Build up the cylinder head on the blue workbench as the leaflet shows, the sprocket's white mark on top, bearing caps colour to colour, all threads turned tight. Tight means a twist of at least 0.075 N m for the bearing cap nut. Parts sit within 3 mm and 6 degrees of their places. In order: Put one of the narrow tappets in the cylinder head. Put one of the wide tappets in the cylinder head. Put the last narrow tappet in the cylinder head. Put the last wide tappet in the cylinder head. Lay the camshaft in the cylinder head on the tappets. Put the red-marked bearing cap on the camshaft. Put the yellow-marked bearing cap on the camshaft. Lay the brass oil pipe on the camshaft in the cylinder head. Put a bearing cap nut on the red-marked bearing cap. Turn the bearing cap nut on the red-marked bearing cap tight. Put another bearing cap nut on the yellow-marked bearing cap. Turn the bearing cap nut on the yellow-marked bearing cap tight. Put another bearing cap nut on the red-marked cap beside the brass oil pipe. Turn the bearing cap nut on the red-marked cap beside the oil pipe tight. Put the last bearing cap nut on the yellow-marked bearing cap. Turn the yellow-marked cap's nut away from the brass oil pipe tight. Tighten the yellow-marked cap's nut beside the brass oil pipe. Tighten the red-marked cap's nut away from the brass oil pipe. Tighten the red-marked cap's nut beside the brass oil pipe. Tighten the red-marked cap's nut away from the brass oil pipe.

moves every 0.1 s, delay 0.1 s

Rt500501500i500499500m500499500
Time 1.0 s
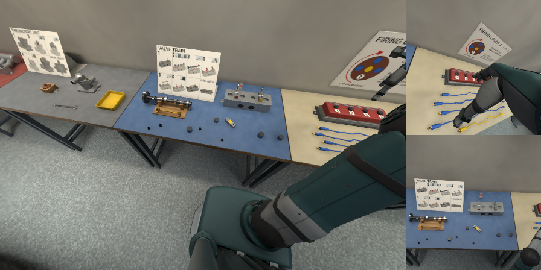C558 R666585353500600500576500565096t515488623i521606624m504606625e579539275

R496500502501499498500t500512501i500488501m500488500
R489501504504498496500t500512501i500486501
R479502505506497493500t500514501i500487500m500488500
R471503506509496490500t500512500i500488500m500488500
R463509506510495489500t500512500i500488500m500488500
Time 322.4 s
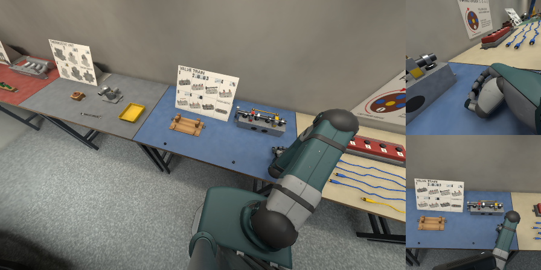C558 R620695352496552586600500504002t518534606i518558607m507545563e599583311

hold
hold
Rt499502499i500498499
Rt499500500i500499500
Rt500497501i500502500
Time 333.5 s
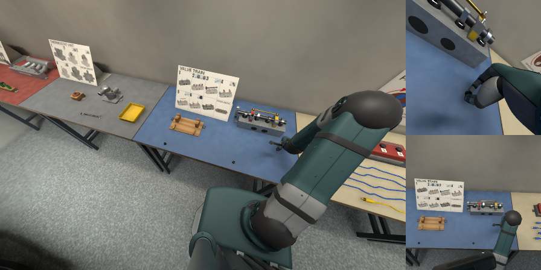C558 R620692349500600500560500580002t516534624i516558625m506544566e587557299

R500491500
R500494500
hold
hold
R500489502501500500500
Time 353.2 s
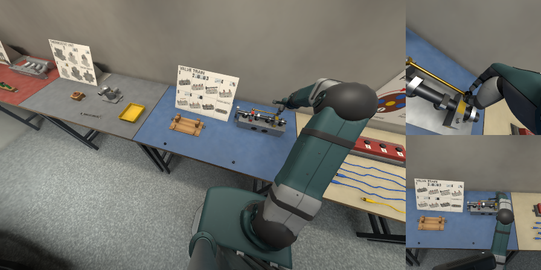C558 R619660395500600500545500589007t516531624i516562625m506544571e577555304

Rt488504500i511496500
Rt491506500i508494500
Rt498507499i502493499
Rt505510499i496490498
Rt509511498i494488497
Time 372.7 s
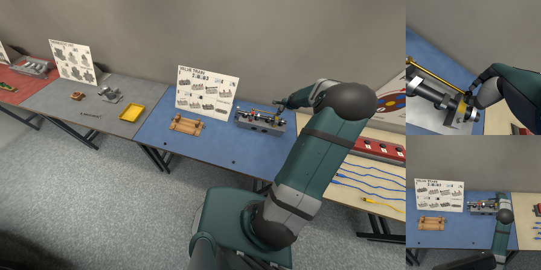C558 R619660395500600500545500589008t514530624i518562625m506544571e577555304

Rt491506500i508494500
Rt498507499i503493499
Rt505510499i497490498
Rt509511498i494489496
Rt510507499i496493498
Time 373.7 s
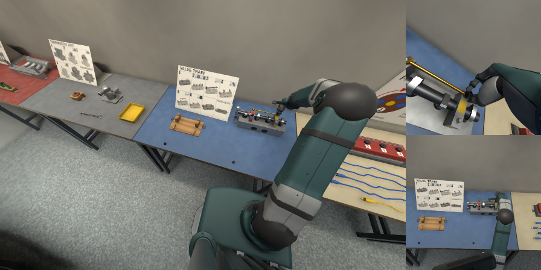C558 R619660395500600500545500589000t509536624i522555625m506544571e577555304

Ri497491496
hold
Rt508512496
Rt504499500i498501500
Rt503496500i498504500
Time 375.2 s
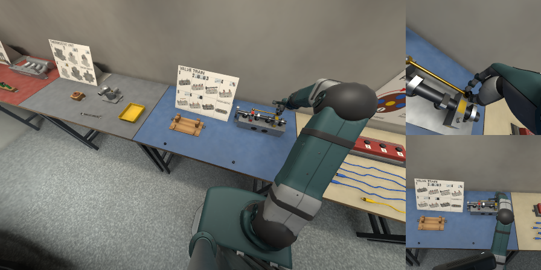C558 R619660395500600500545500589000t506539624i525553625m506544571e577555304

Rt510506498
Rt510507498i497493497
Rt510508497i497493496
Rt509509497i496492496
Rt510510496
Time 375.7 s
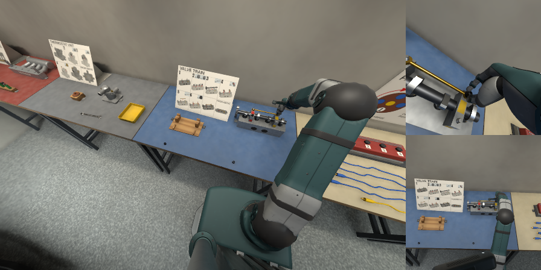C558 R619660395500600500545500589000t510536624i521555625m506544571e577555304

Rt509511496i497490496
hold
hold
Rt502498500i499503500
Rt501495500i499505500
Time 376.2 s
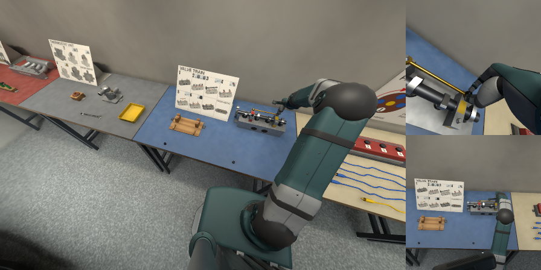C558 R619660395500600500545500589001t515534624i516557625m506544571e577556304

Rt500496500i501505500
Rt495498500i505502500
Rt490502500i509499500
Rt488505500i510495500
Rt492506500i507494500
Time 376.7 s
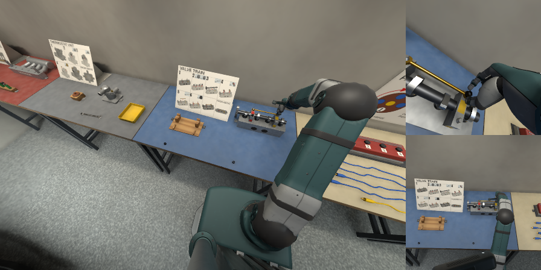C558 R619660395500600500545500589006t509531624i523561625m506544571e577555304

Rt500508499i502493499
Rt507510498i496490497
Rt509511498i494488496
Rt510507499i496493498
hold
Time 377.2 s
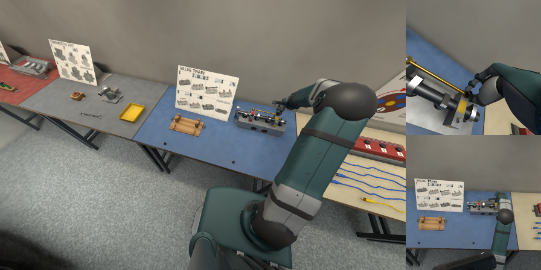C558 R619660395500600500545500589000t506539624i524553625m506544571e577555304

Rt510507498i497494497
Rt510508497i496493496
Ri496492496
Rt510510496i496491496
hold
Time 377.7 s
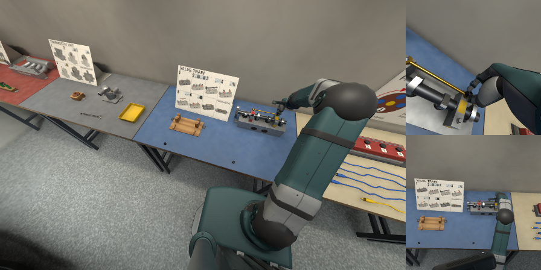C558 R619660395500600500545500589000t510536624i521556625m506544571e577555304

Rt509511496i498490496
Rt508512496
Rt504499500i499502500
Rt502496500i499505500
Rt501496500i499505500
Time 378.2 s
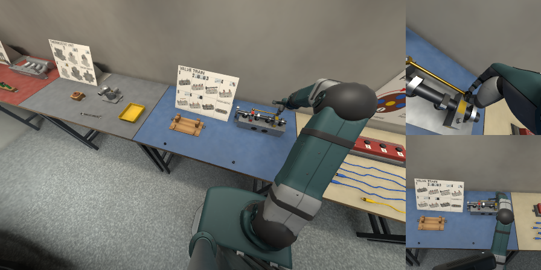C558 R619660395500600500545500589003t516533624i516559625m506544571e577556304

Rt497497500i503503500
Rt492500500i508500500
Rt488504500i510496500
Rt490506500i509494500
Rt496507499i503493499
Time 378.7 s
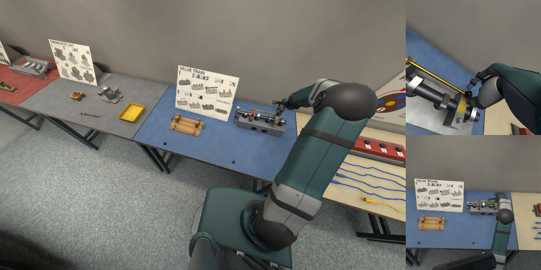C558 R619660395500600500545500589005t507532624i525560625m506544571e577555304

Rt504509499i498491498
Rt509511498i495489497
Rt510507499i495492498
hold
Rt509507498
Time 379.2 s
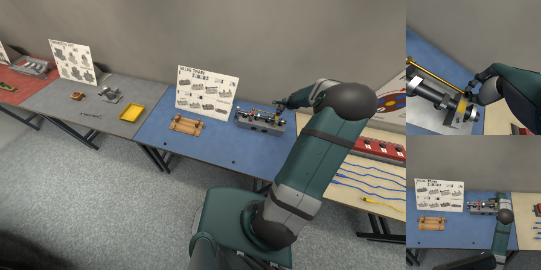C558 R619660395500600500545500589000t507538624i524553625m506544571e577555304

R500501500t510508498i497493497
Rt510509497i497493496
Ri496492496
Rt510510496
Ri497490496
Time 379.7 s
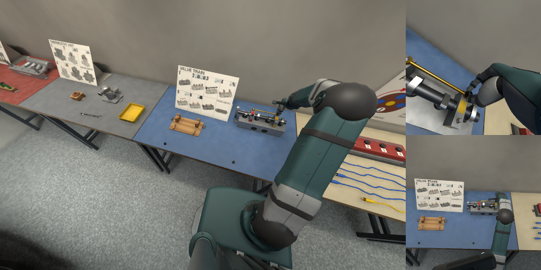C558 R619660395500600500545500589000t510536624i520556625m506544571e577555304

Rt509512496
Rt504500500i498501500
Rt503497500i499503500
Rt502495500i499505500
Rt499496499i501503499
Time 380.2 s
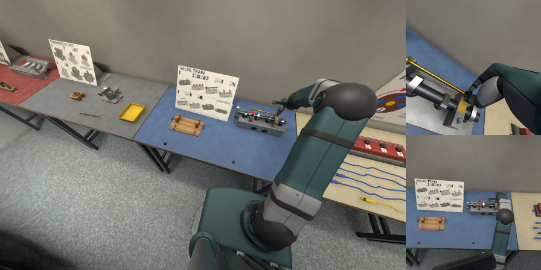C558 R619660395500600500545500589004t516533624i516560625m506544571e577556304

Rt494499500i506501500
Rt489503500i510498500
Rt488506500i510495500
Rt493507500i506494500
Rt501508499i500492499
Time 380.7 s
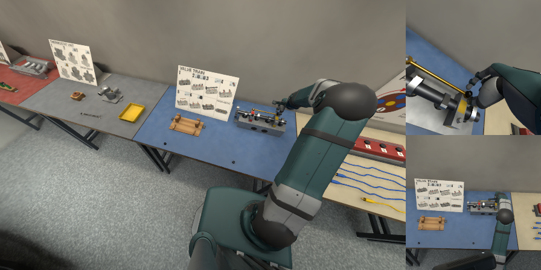C558 R619660395500600500545500589003t505534624i527558625m506544571e577556304

Rt507510498i495490497
Rt509511498i494489496
Rt510506499i496494498
hold
Rt510507498i497494497
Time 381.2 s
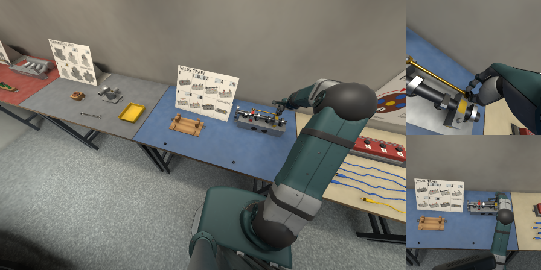C558 R619660395500600500545500589000t507538624i524554625m506544571e577556304

Rt510508497i497493496
Rt510509497i496492496
Rt510510496
Ri497490496
Rt508512496
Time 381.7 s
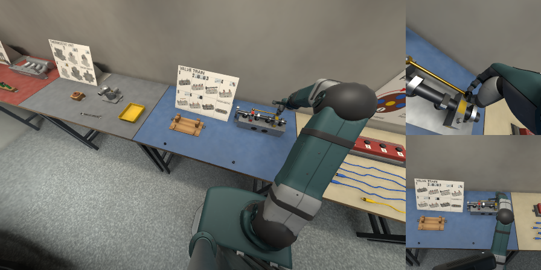C558 R619660395500600500545500589000t512535624i519557625m506544571e577556304

hold
Rt503499500i498502500
Rt503496500i499505500
Rt501495500
Rt497497500i504503500
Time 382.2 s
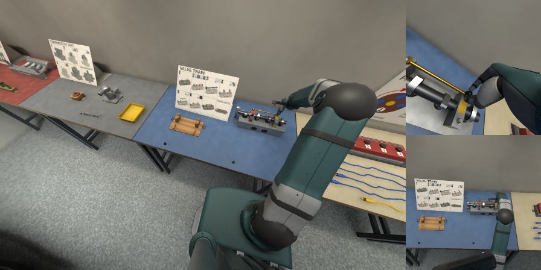C558 R619660395500600500545500589005t516532624i516560625m506544571e577556304

Rt491501500i508500500
Rt488505500i510496500
Rt491507500i508494500
Rt498507499i503493499
Rt505509499i497490498
